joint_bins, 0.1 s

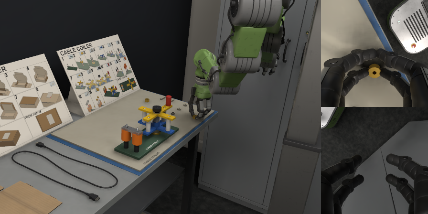R joints 85 -5 46 74 113 156 77, 117 -613 160, 0 1 -100, 65 -76 0, 36, tips 18 -26 147, 18 26 147, -18 26 147, -18 -26 147. L joints -61 20 13 60 143 112 165, 317 -227 25, 0 0 -100, -78 63 0, 0, tips 18 8 143, 18 -4 141, -18 -16 146, -18 16 146. Torso joints 818. Base. Camera -95 1259 737, 34 -85 -41, -91 -40 7

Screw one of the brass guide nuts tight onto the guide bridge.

128 128 128 128 128 128 128 73 128 128 128 128 128 128 128 128 128 128 128 128 128 128 128 128 128 128 128 0 128 128 128 128 128 128 128 128 128 128 128 128 128 128 128 128
